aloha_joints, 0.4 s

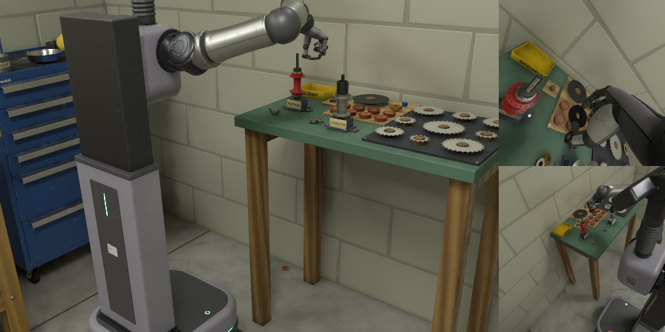R joints 149 71 42 115 -103 -72 60, 490 -289 1045, 0 0 -100, 94 -33 0, 19, tips 14 17 91, 14 60 92, 5 38 53, -8 36 47. Torso joints 748. Base. Camera -960 -1235 1390, 70 60 -38, 64 -77 -3
[2.607, 1.243, 0.731, 2.002, -1.796, -1.257, 1.049, 0.24, 0.014, 0.017, 0.091, 0.014, 0.060, 0.092, 0.005, 0.038, 0.053, -0.008, 0.036, 0.047, 0.748, 0.000, 0.000, 0.000]

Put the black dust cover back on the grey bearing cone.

[2.544, 1.104, 0.845, 1.940, -1.613, -1.144, 0.836, 0.05, 0.015, 0.022, 0.090, 0.015, 0.054, 0.089, 0.005, 0.038, 0.053, -0.008, 0.035, 0.048, 0.748, 0.000, 0.000, -0.001]
